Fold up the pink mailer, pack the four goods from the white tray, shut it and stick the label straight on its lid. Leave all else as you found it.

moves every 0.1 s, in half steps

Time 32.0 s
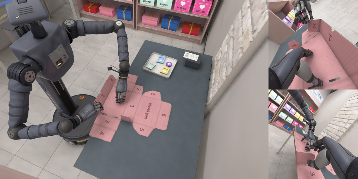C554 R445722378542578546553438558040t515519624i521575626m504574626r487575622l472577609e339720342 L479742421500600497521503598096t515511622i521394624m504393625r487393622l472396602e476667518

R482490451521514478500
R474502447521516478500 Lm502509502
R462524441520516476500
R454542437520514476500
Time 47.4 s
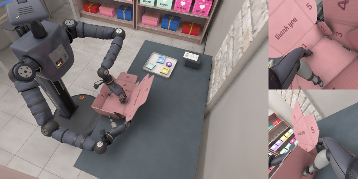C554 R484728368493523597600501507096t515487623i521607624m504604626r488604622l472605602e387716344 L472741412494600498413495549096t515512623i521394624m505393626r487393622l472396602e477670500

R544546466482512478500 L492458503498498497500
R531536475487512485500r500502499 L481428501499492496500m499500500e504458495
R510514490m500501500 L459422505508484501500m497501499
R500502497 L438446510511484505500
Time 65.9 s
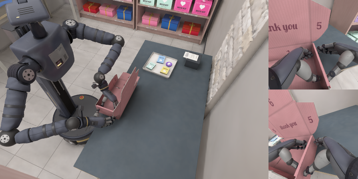C554 R460732377531553579592504460096t515488623i521607623m504606625r487607622l472605602e345703327 L462735385479581445405496532075t511497625i519406625m504408625r488405622l473405607e475681494

R500500503500496500500i502493502 L498514497491500501500
R501500504t502501500i502492502 L498520501490500503500t503501500i502501500m500499500
R500500503i502491503 L498522501492502503500
R495500496i502490503 L498516501t502501500
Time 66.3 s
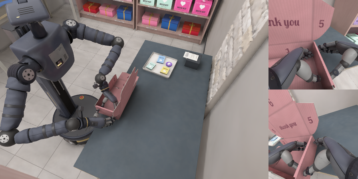C554 R460732377531553579592504461096t515487623i521604624m504606625r487607622l472605602e345702326 L462738385478577440405497532076t514498624i520407625m504407625r488405621l473405607e474685497

R495500489i501490503 L497510500498500501500e500502500
R497490482497484510500t500500501i501492502
R503474480490470520500t499499500i499503499 Lt501501500i501500500
R503456490477476519500i499510498
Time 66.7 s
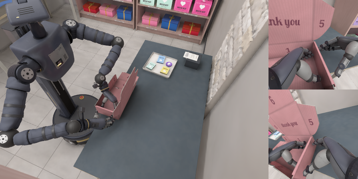C554 R459728373515560579596511474096t516488623i522597626m504606625r487607622l472605602e348698323 L462738385479577440405498531077t514499624i520407625m504407625r489405621l473405607e474685497

R500450503465490516500i499510497
R501454512457504512500i499506498
R502462520453512507500i500503499
R508476531452514505500
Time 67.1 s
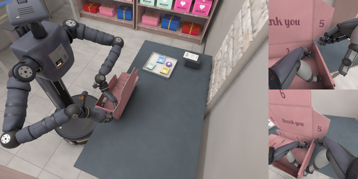C554 R458721375511581558594510468096t515488623i521605624m504606625r487607622l472605602e357693321 L462738385479577440405498531077t514499624i521406625m504407625r489405621l473405607e474685497

R514490537455512503500
R512496526471508501500
hold
hold
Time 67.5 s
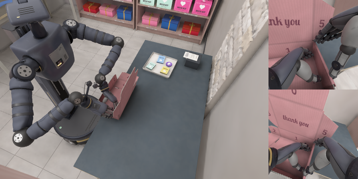C554 R460719380514591538592503461096t515488623i521606624m504606625r487607622l472605602e368697324 L462738385479577440405498531077t515499624i521406625m504407625r489405621l473405607e474685497

hold
hold
hold
hold
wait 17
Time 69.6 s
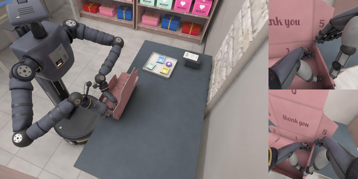C554 R460720380513591539592503461096t515488623i521606624m504606625r487607622l472605602e368697324 L462738385479577440405498531077t515499624i521406625m504407625r489405621l473405607e474685497

R499514498
R499524498
R499524498
R502518499
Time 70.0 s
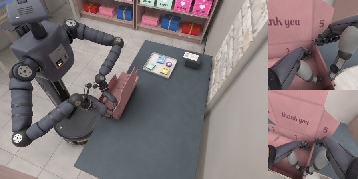C554 R460723380514591539592502461096t516487623i522606624m504606625r487607622l472605602e367698324 L462738385479577440405498531078t515499624i521406625m504407625r489405621l473405607e474685497

R500522500
R500526500t499501500i498499500 L502506499501502504500
R500530500 L503506500493502507500
R501534502 L502506503484500509500
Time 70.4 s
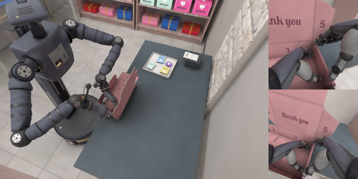C554 R460723379515591539592501461096t518485622i523606624m504606625r487607622l472605602e365698324 L462738385477574437405498532078t515499624i521406625m504407625r489404621l473405607e474686498

Rt497503501 L502506503487500507500t500501500m500499500
R500534503t495504501i496499500
R500534503499502506500t495505501 Lt500501500r498503501
Rt494505501i496498500 Lr498503501
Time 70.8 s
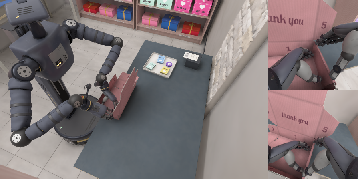C554 R460723379516591539592501461096t518485622i523606623m504606625r487607622l472605602e365698324 L461738386476571434405498532079t515500624i521406625m504406625r489403621l473405607e473689501

Rt494506501i495496501
Rt493507502i495493502 Lr498504501
Ri495491503
Rt493508502i495490503 Lr497504500
Rt493508501i496489503 Lr497504500
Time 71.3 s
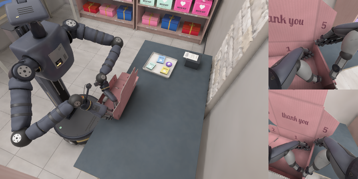C554 R460723380516591539592500461096t516485622i521606624m504606625r487607622l472605602e366698324 L462738386476571434405498532079t515500624i521406625m504406625r488404622l473405607e473689501

R498528501t493509502i496488503 L506500508506502501500r497505500
R500516503t493510502i496488503 L514486529515506494500r498505501
R501500504t494511502i496487503 L523480545525512487500e521426519
R500486503i497487503 L523486550530516483500r501498500e520418518
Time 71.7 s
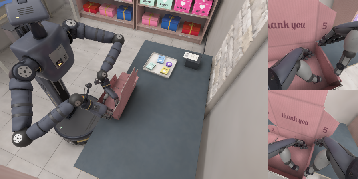C554 R460722380515591538592502460096t511490623i519602625m504606625r487607622l472605602e367698324 L464735392477578442407499537079t515500624i521406625m504406625r486408622l473405607e475681504

R493480487506498501500t498507501 L520496552533516481500r502497500e513426508
R481480457519492496500t503497500 L517500552535516480500
R472484431529490492500t505493499i502509498 L517500552535518477500
R470486421532490489500t505493499i503513497 L516502550535518477500
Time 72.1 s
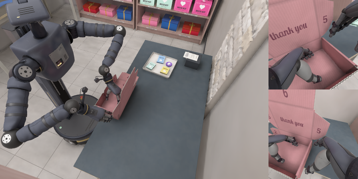C554 R457718372515586550594504465093t513492624i518594627m504606625r487607622l472605602e355691320 L468736404484593467413503548079t515500624i521406625m504406625r488406622l473405607e477666506

R475486424531490488500i503512497 L517508547534516478500
R487484431531490488500t501498500 L517522544530514481500e501464492
R502482442532492489500t500499500 L512530533522512486500
R522480455533492488500 L506526515511506495500
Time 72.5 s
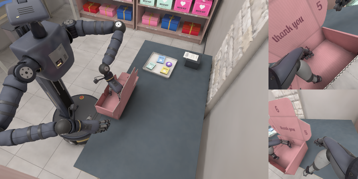C554 R454714357517570569596503473096t515488623i521606624m504606625r487607622l472605602e343682318 L472739414496599489419503558079t515500624i521406625m504406625r488406622l473405607e478659504

R534478465532490487500 L500524503
R539478472531488488500 L499522498
R532482479526490491500 L498522501
R517490490
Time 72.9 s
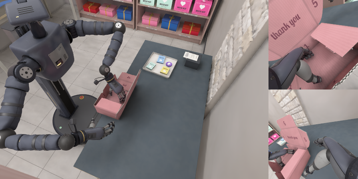C554 R461709351517551584598500481096t515488623i521606624m504606625r487607622l472605602e350692321 L472741414496599490419503559080t514502624i521406625m504406625r488406622l473405607e478660504

hold
hold
Lm500498501
R504508499502498499500t500505501i500494501m500495500r500495500l500496502 L498506501t502498501
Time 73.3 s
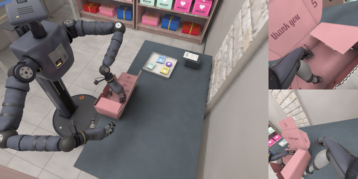C554 R462708351516550585598500481096t515488623i521606624m504606625r487607622l472605602e351692321 L472741414496599491419502559080t514502624i521406625m504406624r488406622l473405607e478660504

R510518500504494495500 L498474501m501498502e499482506
R513524501506490491500t500505501i500495501m500495500r500496500e520526510 L500438500e498456511
R512524499506488491500t500507501i500497500m500499500r500497500l500498501 L497416500t500501500m500501500e496442515
R510524500506490491500t500502500i500499500m500498500l500497502 L494414502499498498500e494442512
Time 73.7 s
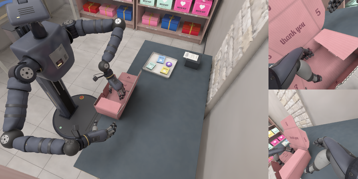C554 R464713351513546588599496487090t515494624i521599625m504601625r487601622l472601604e355697323 L472731414496599490419502559079t516500625i521406625m505404626r488406622l473405607e477652506

R511524502506490491500 L492416499499496498500e492446506
R511526502506490491500t500498500i500501500l500500501 L484430492499492498500e492456489
R513526501506488491500 L472456481498482494500t499500500e495472459
R512528503506488491500 L463478473497476492500
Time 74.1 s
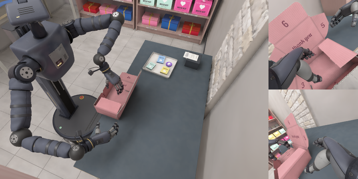C554 R466718352509541591599489495090t515494624i521599625m504599625r487600622l472598606e361704327 L468716413499599489415505552080t516501625i521406625m504405626r488406622l473405607e476643503

R514528505507490490500 L461490469497472492500
R515528507506490491500 L459498470496472491500
R516530516504490492500 L459500470497472490500
R518530524504492495500 L461500469496474491500
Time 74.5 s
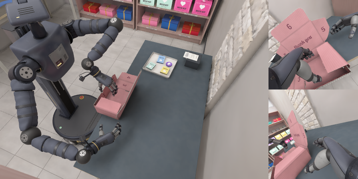C554 R469724354504537593598482503090t515494625i521599625m504599625r487600622l472598606e369709332 L460714406509599487406513533080t515501625i521406625m504405626r488406622l473405607e474644485

R517528530503496498500 L461500469496474491500e474504413
R515524534500498497500 L461502469497472492500
R514520537 L461502469497472492500
R515514538500500500500 L464516474497476492500e474552430
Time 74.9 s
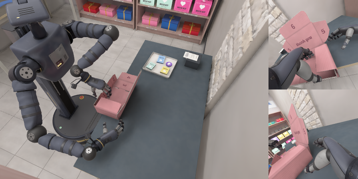C554 R473729361503535593598480505090t515494625i521599625m504599625r487600622l472598606e373713335 L452715399518598487403519513080t515501625i521406625m504405626r488406622l473405607e468646466

R515510541 L473540480497482492500e483586448
R516506543 L485546489499488496500e491582470
R516502540 L492526496
R512498533
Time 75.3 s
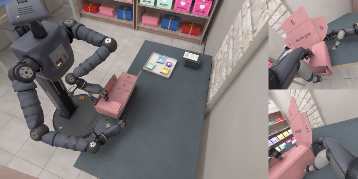C554 R476731369503535594598480505090t515494625i521599625m504599625r487600622l472598606e374715338 L448722396522597488403523503080t515501625i521406625m504405626r488406622l473405607e465660459

R506500518
hold
hold
hold
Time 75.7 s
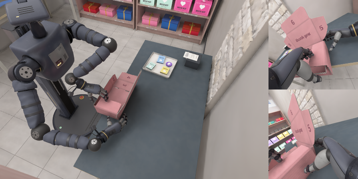C554 R477731372503535594598480505090t515494625i521599625m504599625r487600622l472598606e375715339 L448722396522597488403523503080t515501625i521406625m504405626r488406622l473405607e465660459

hold
R498498501
R498498501
R498498501
hold
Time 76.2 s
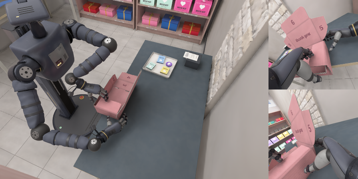C554 R477730372503535594598480505090t515494625i521599625m504599625r487600622l472598606e375715339 L448722396522597488403523503080t515501625i521406625m504405626r488406622l473405607e465660459

hold
R491500504500504497500 L503506500e502510503
R484498509501506494500 L507512500e505520506
R481498511503508493500e466510497 L509510499e503524508
